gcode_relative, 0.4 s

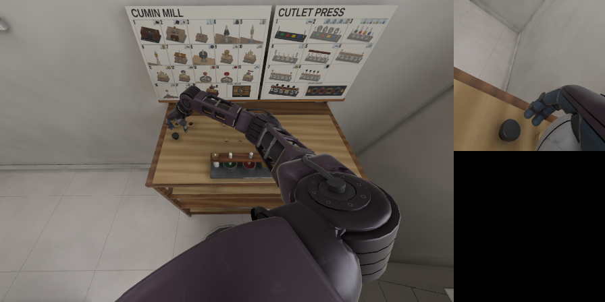R 607 -73 97, -1 1 -100, 75 66 -1, 56, tips 13 5 104, 20 74 105, 5 73 105, -8 34 55, -18 32 50. Base. Head -30 57. Camera 112 -37 610, 47 -27 -84, -50 -87 0

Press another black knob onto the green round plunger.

G91 G1 X23.1 Y18.3 Z-31.2 A0.0 B0.1 C-0.4 S56.2
